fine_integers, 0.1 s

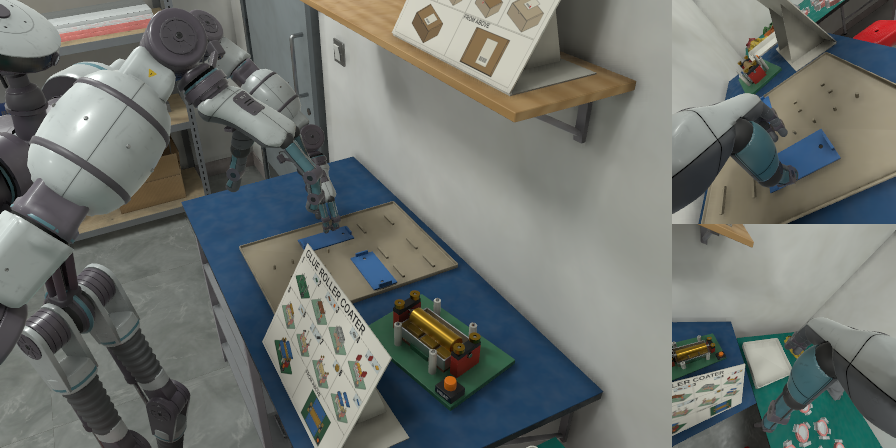R 636 -106 646, 0 0 -100, 100 0 0, 119, tips 21 -14 152, 30 130 154, 6 130 155. L 370 609 79, 0 0 -100, -72 69 0, 60, tips 21 -18 154, 30 -98 155, 6 -98 155. Base. Camera 1058 -808 1118, -34 76 -56, 92 38 -6
63643,-10599,64619,-22187,-22172,-25,11900,2128,-1358,15191,2994,12957,15361,574,13025,15452,37004,60939,7856,-12262,28889,0,5991,2102,-1794,15373,2999,-9818,15467,554,-9833,15462,0,0,0

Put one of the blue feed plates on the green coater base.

63669,-10589,64597,-22185,-22171,-21,11900,2125,-1353,15192,2996,12954,15362,572,13023,15453,37089,60866,7204,-12262,28893,4,6020,2147,-1855,15372,2993,-9750,15465,561,-9768,15454,-2,14,1
